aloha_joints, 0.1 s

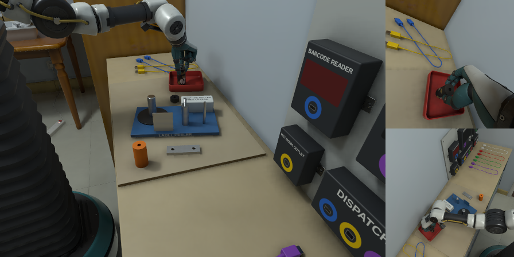R joints 52 -13 39 14 -61 -38, 662 -30 72, 0 0 -100, 74 67 0, 23, tips 15 27 124, 24 65 125, 6 66 125, -10 43 56, -22 42 51. Torso joints 436. Base. Camera 311 -850 443, 36 73 -59, 90 -43 1
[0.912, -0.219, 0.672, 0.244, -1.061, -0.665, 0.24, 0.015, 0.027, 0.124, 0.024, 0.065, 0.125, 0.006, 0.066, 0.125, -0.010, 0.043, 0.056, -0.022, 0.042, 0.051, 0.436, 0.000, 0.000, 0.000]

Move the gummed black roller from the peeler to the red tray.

[0.916, -0.220, 0.652, 0.247, -1.044, -0.669, 0.09, 0.016, 0.044, 0.120, 0.023, 0.058, 0.123, 0.006, 0.057, 0.122, -0.010, 0.043, 0.056, -0.021, 0.041, 0.052, 0.436, 0.000, 0.000, 0.000]
